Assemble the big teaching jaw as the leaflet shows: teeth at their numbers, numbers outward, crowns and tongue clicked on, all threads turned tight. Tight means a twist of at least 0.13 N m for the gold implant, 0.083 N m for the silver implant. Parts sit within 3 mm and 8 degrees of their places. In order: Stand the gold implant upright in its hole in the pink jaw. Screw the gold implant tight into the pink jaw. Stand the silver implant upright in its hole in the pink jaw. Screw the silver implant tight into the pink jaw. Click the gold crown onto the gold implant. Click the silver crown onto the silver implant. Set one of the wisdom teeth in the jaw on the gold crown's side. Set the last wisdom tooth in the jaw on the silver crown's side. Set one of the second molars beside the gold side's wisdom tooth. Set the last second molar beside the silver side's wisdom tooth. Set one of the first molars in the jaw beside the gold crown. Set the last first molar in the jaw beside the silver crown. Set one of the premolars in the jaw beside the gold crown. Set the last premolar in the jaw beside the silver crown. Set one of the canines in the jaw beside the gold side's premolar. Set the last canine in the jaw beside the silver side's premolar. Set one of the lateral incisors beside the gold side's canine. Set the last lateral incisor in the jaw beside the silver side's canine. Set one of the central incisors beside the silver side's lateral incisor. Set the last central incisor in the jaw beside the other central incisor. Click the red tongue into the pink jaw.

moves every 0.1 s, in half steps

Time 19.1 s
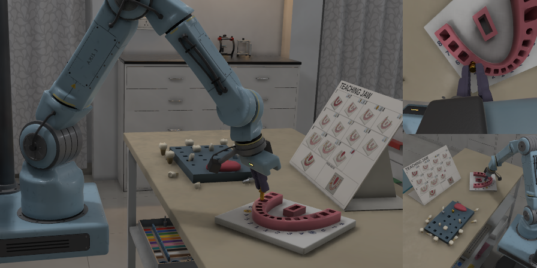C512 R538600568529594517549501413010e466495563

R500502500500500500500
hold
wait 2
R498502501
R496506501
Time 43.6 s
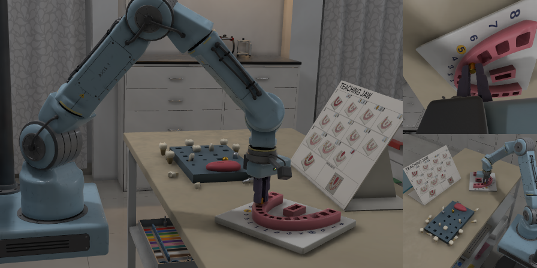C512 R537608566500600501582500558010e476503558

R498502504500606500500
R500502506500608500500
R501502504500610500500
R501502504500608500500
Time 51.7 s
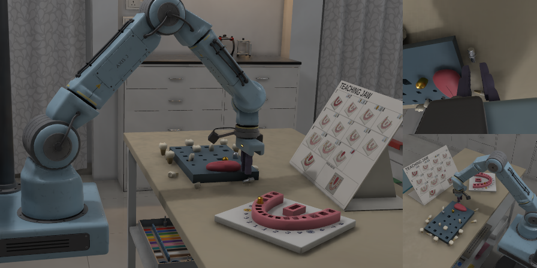C512 R533612637500600499534500406017e476506615

R499536498
R497534500
R497526500
R500516500
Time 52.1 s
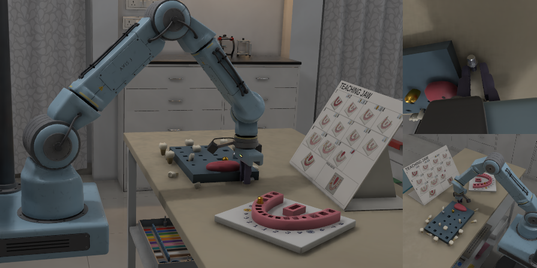C512 R533619636500600500534500406017e479509616

R502508499
R503502497
hold
hold
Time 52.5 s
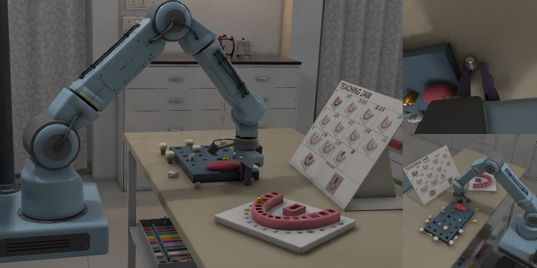C512 R533619636500600500534500406017e480510616

R500500500502500499490
hold
hold
hold
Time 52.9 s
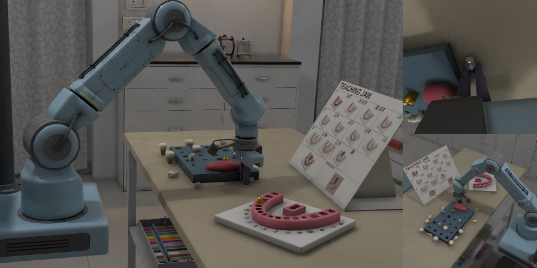C512 R533619636501600500534500406008e480510616

R499500498498500501497
R499500498498500501497
R500500500500500500497
R501500502502500499497
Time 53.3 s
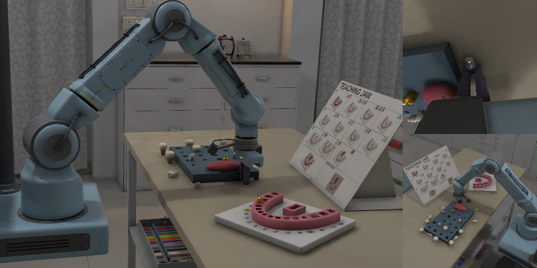C512 R533619636500600500534500406008e480510616

hold
R500500500
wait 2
R500496497
R498490494500504500500
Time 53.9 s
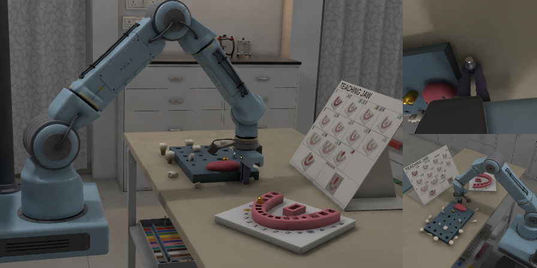C512 R533619636500600500534500406008e480509616

R494488487500512500500
R491488477500520500500
R486488462500530500500
R481490450500538500500
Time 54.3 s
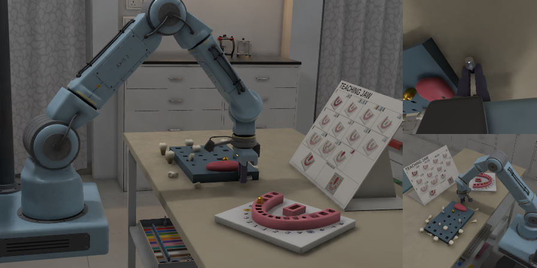C512 R530616629501600500515500401008e477506614

R479498444500542500500
R482506447500542500500
R485510458500534500500
R488512468500526500500
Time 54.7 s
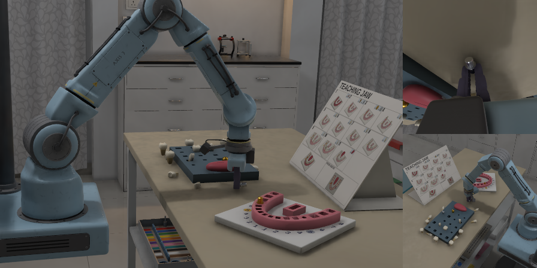C512 R527617619501600500487500401008e475504611

R493510482498514501500
R496508493498506501500
hold
R500502500
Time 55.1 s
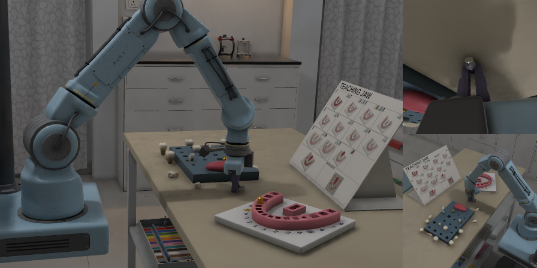C512 R526619617500600499483499401008e476504611

hold
hold
R501500502500500500507
hold
hold
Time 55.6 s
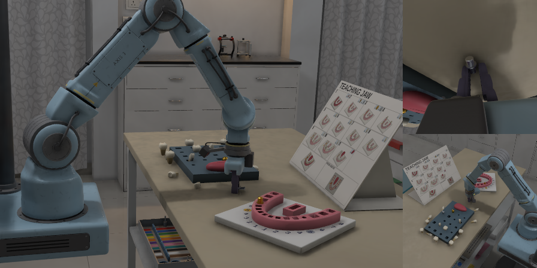C512 R526619618500600499483499401015e476504611

hold
hold
R500494500
R500486500
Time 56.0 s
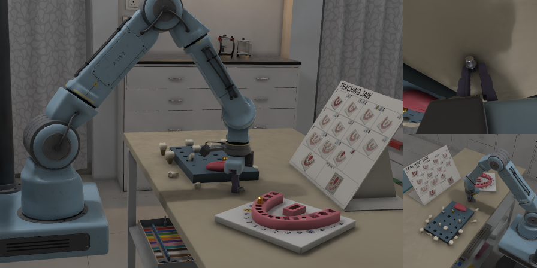C512 R526618617500600499483499401015e476504611

R503478500501500504500
R508474501503500513500
R516474497505500525500
R522476495506500535500
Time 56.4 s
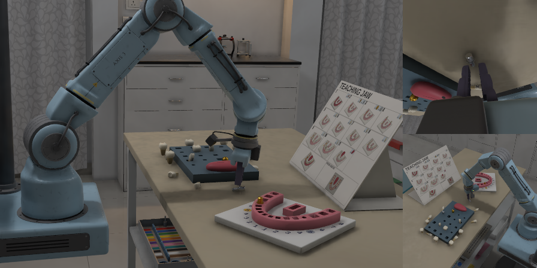C512 R529612617487599502483499401015e477504609

R527480495508500543500e559544468
R529488497510500549503e575560449
R532492494510502549500e580570440
R532492494510502546500e577576443
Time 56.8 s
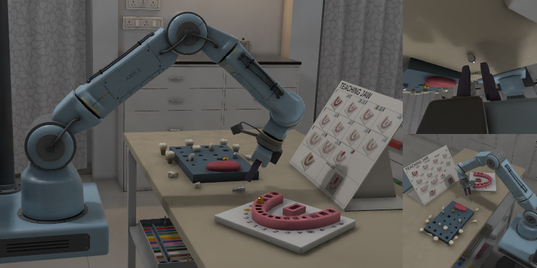C512 R535609616454588508482499402018e491516600

R527492495511500543500e567580456
R523496496509500542500
R520500499508500540500
R513506500506500532500
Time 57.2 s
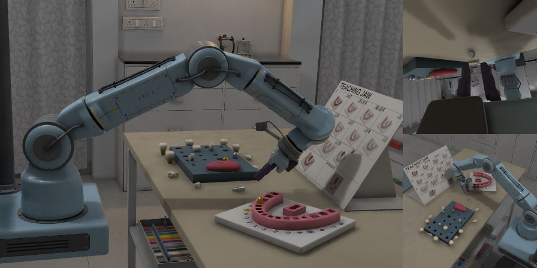C512 R541608616430570513482500402018e504533593

R503510500505500522500
R496510501503500513500
R496510501
hold
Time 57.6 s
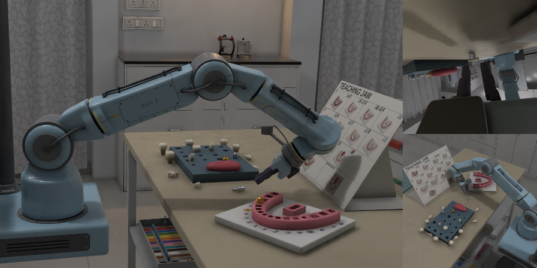C512 R540610616425564514482500402018e508540593

hold
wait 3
R494504502500498500500
R491506505500494500500
R487510509500490500500
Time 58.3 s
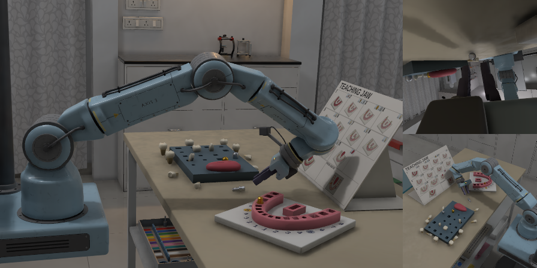C512 R539611616424564511485500401018e508540593

R482516510500488500500
R477520509500488500500
R475520508500492500500
R478518505500496500500
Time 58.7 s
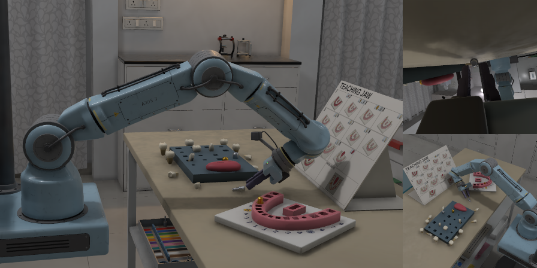C512 R534615618424564506492500400018e507539596

R481516503
R486512502
R492508499
hold
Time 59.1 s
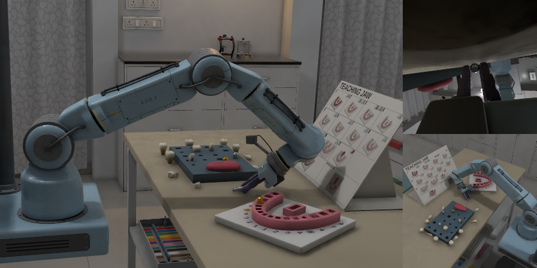C512 R531618618424564506492500400018e506538596

R499500496
R500500497500500500491
hold
R500500500
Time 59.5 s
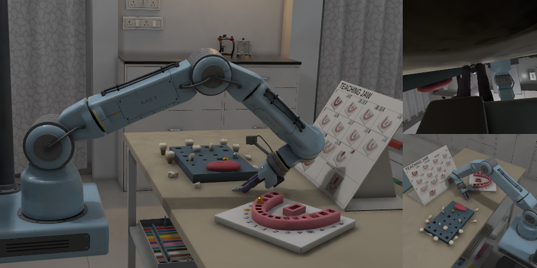C512 R531618618424564506492500400011e506538596

R499500498500500500497
hold
hold
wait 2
R500492500
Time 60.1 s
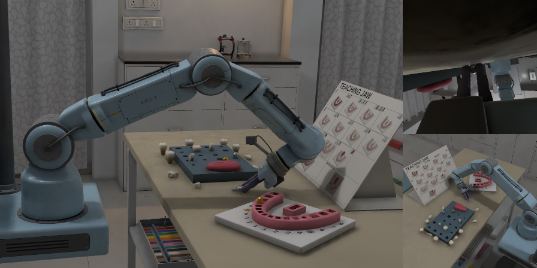C512 R531617618424564506492500400011e506538596

R500482500
R502466499502498499500
R503452495503498497500
R506438485509494495500
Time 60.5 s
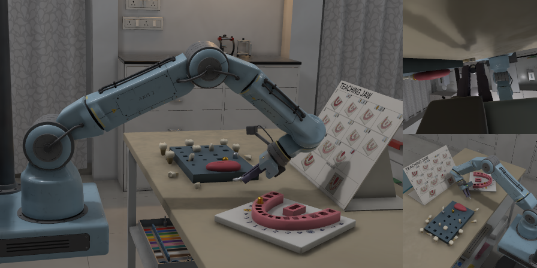C512 R531609617424565506494502400011e504533595

R508428475516490491500
R515432461525486484500
R520448446532480478500
R524468435538474473500
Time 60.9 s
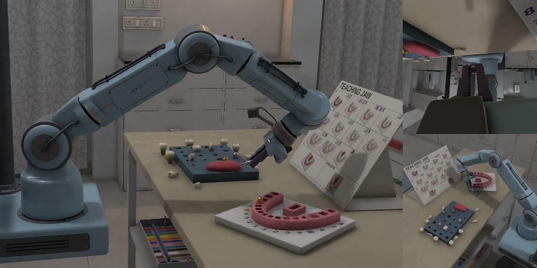C512 R535596608432573511508522403011e499524587

R527486430542470469500
R529496423542466467500
R531502422541464465500
R529502423540462464500
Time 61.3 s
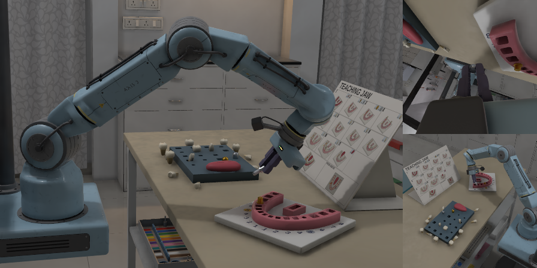C512 R542595591448583521540546421011e496519572

R529502423537462461500
R531502422536462459500
R529500423532462460500
R530500424530462459500
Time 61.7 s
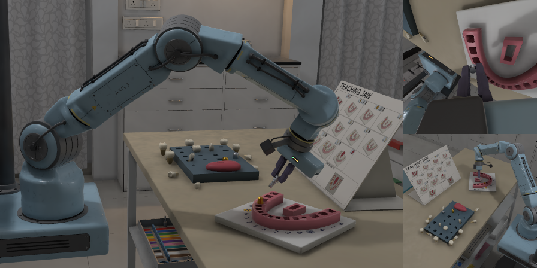C512 R548596575466589531574546451011e491518556

R532500423529460457500
R529502423525460455500
R529502423524460454500
R527504427519462455500
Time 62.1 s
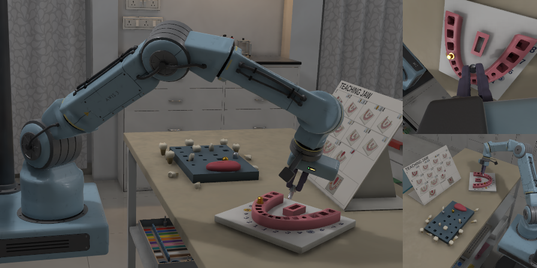C512 R555596558485590541596524484011e487521541

R525510434516466460500
R521516448511472467500
R515520461508480475500
R507516481504490486500
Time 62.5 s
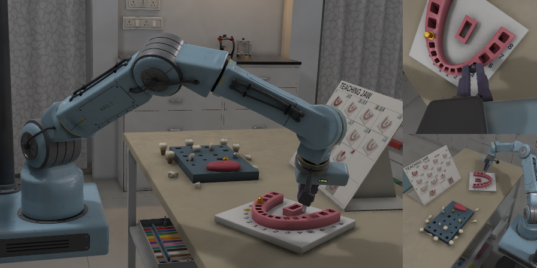C512 R559599548496588547600502504011e484527530

R504512492
R502506499
hold
hold
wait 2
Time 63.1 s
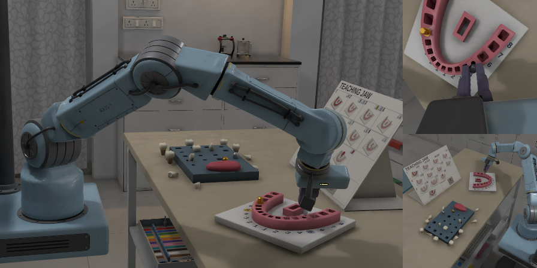C512 R559601548497588547600501504011e484528529

R498504501502500499500
R498508504
R498510504502500499500e498508488
R498510504502500499500e498508488
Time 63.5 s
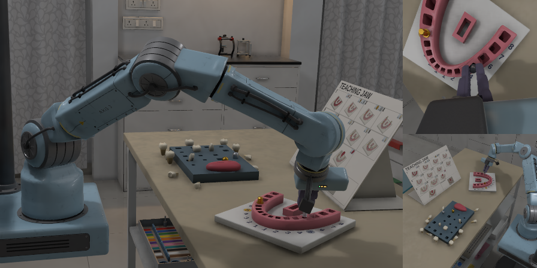C512 R559602548498588548600500504011e484529528

R498510501502500499500
R498508501
R500510500
R499510498
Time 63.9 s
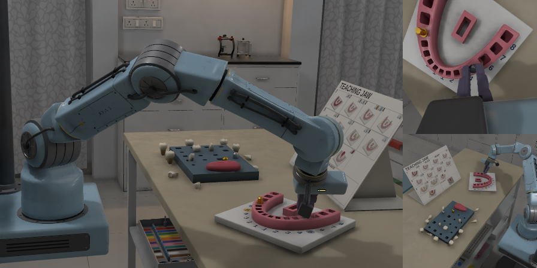C512 R559604549498587548600499504011e484530527

R499510498
R499510498
R499510498
R500500500
R499500498
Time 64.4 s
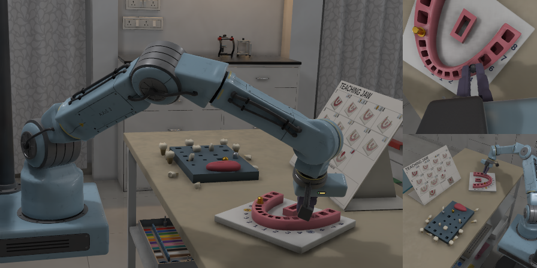C512 R559605549499587549600499504011e484531526

hold
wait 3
R497500497500500500508
R496500498
hold
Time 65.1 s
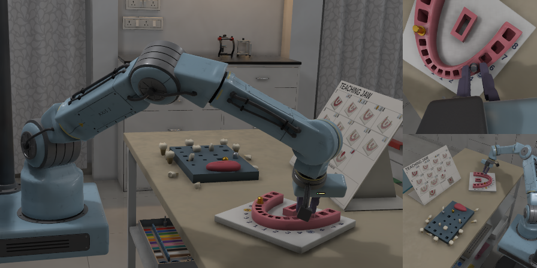C512 R559605548499587549600499504019e484530526

hold
hold
hold
R500496500
R500490497
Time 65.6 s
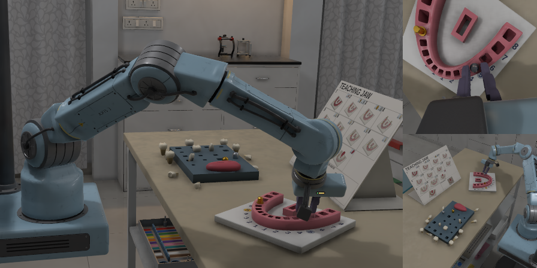C512 R559605548498587549600499504019e484530526

R500484494499496498500
R501480492496492495500
R501478492489482491500
R499482493483468486500
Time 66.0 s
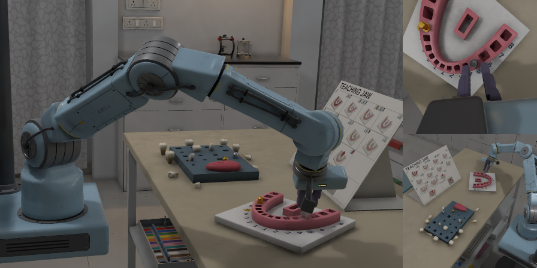C512 R559601547499589545599496512019e483528527

R502492496474452482500
R503500497468440477500
R503504497463430479500
R502506499463428484500
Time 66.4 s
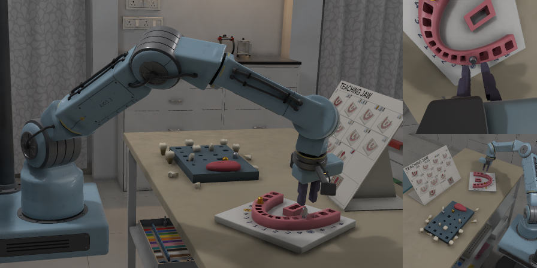C512 R559600546498597523583489554019e483523533

R502506499467434489500
R502504499474446494500
R500502497482464497500
R501502502489478499500
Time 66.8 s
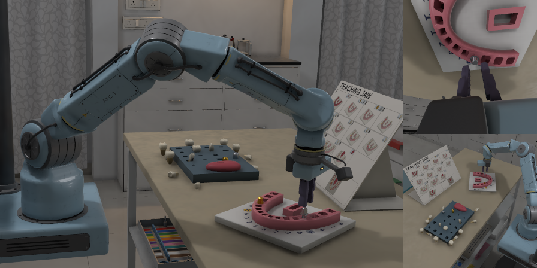C512 R559601546499600503554498584019e484520538

R500502500494490500500
hold
hold
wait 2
R500504500
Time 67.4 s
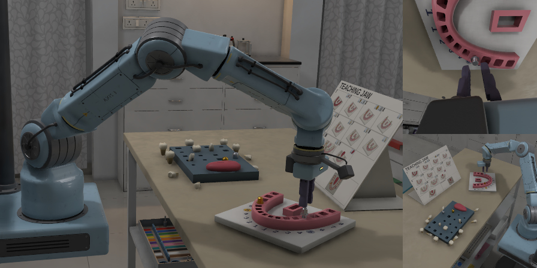C512 R559602546499600500550500586019e484520539

R501510502
R501516502
R500520503
R500518503
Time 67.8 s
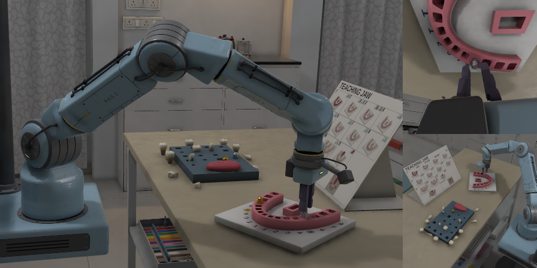C512 R559605546499600500550500586019e485521538

R501512502500500500490
R503506503
R504502505
R501500502
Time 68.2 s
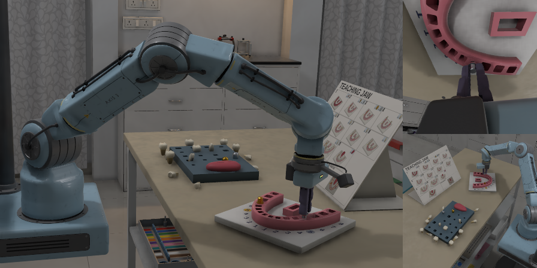C512 R560606547499600500550500586011e486522539

R500500500500504500500
R500500500500526500497
R498500501500554500500
R500500503499578498500
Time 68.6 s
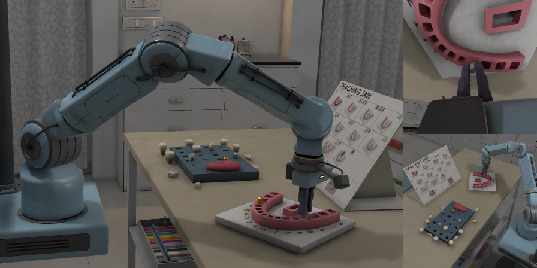C512 R560606547499600500567500574010e486521540

R500500503499594498500e501490517
R500500503500604500500
R501500504500606500500
R501500504499604498500
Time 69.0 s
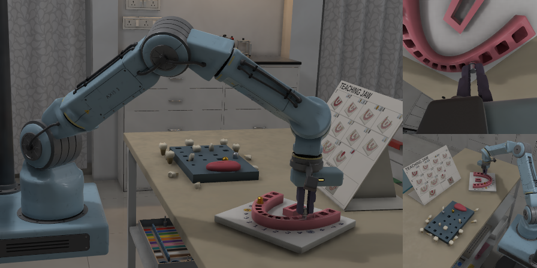C512 R559606548499600501600501508010e487519544

R503500503499606498500
R503500503500608500500
R503500503498610501500
R504500502497608500500
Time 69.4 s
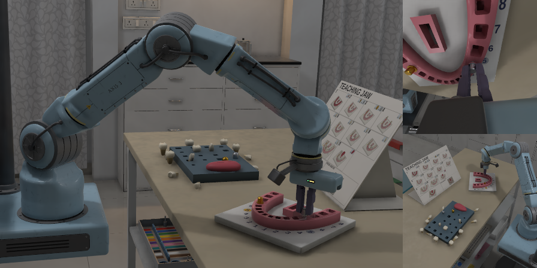C512 R559606549500600501575501434010e488517551

R504502502497608500500
R504502502500608500500
R504502502500606500500
R503502500498606501500e509500526
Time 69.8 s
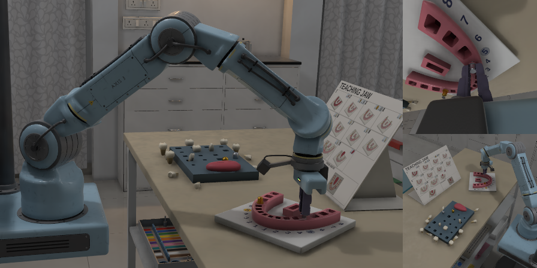C512 R560607549500600500503500400010e490516559

R503502500498608501500
R502502499500606500500
R502502499500606500500
R500502500500606500500
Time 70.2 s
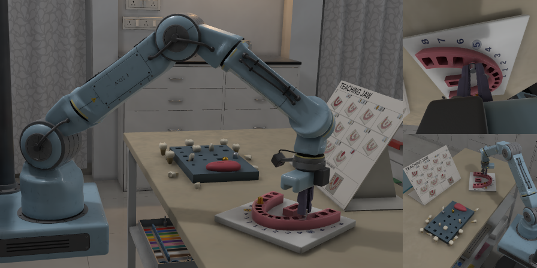C512 R561607549500600500429500429010e492516565

R500502500500608503500
R499502498501610502500
R497502500500606500500
R496502501501606502500
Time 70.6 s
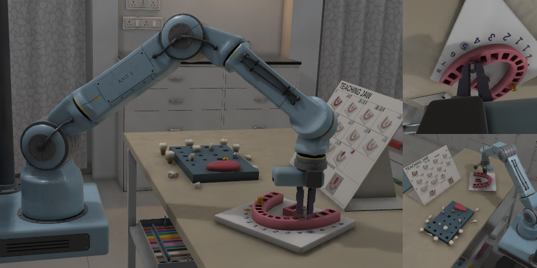C512 R562607548500600499400500503010e494517573

R496502501501608502500
R494502502501606502500
R495502504501608502500
R494502505501608502500
